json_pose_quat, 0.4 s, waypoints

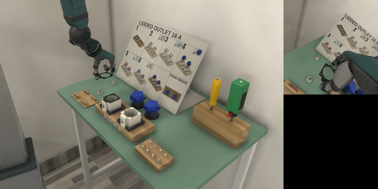R 246 -457 103, 7 6 -100, 22 -97 -5, 37, tips 15 10 125, 15 80 126, 6 43 73. Base. Camera -670 -176 608, 75 -38 -54, -44 -90 1
{"arm": {"position": [0.246, -0.457, 0.103], "rotation": [0.027, -0.993, -0.112, -0.036], "gripper": 0.037, "thumb": [0.015, 0.010, 0.125], "index": [0.015, 0.080, 0.126], "middle": [0.006, 0.043, 0.073]}, "base": [0.000, 0.000, 0.000]}

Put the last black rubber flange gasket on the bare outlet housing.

{"arm": {"position": [0.244, -0.458, 0.104], "rotation": [0.027, -0.993, -0.112, -0.038], "gripper": 0.035, "index": [0.015, 0.080, 0.125]}, "base": [-0.084, 0.000, -0.001]}
